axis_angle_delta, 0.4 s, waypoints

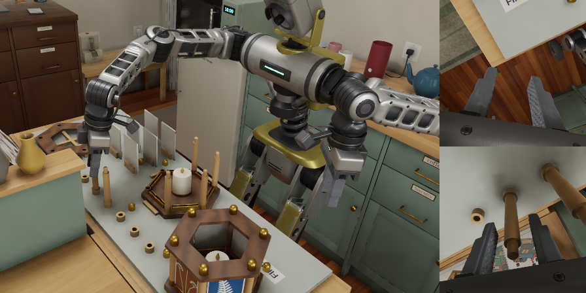R 627 -125 100, 16 -6 -99, 34 94 0, 38. L 366 397 231, 0 0 -100, -65 -76 0, 38. Base. Camera 1009 726 735, -60 -61 -52, -75 66 8

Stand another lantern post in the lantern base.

right position: 0.1 -0.1 -0.4; rotation: 0.15 -0.99 -0.07 0.1
left position: 0.0 0.0 0.0
base: 0.0 0.0 0.0
